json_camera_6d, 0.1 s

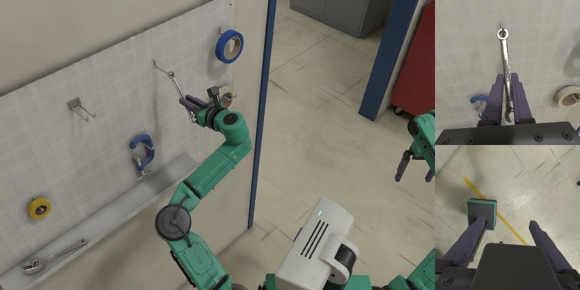R 588 98 1265, 0 70 71, 100 1 -1, 80. L -95 -136 1272, -61 -39 69, 77 -49 41, 13. Camera 2291, 0 -70 -71
{"right": {"position": [0.588, 0.098, 1.265], "rotation": [0.020, -0.713, 0.701, 1.000, 0.015, -0.013], "gripper": 0.080}, "left": {"position": [-0.095, -0.136, 1.272], "rotation": [-0.178, -0.780, -0.599, 0.773, -0.488, 0.406], "gripper": 0.013}}

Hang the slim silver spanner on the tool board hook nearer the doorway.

{"right": {"position": [0.588, 0.098, 1.265], "rotation": [0.019, -0.714, 0.699, 1.000, 0.015, -0.013], "gripper": 0.080}, "left": {"position": [-0.104, -0.135, 1.285], "rotation": [-0.074, -0.724, -0.686, 0.780, -0.471, 0.413], "gripper": 0.000}}
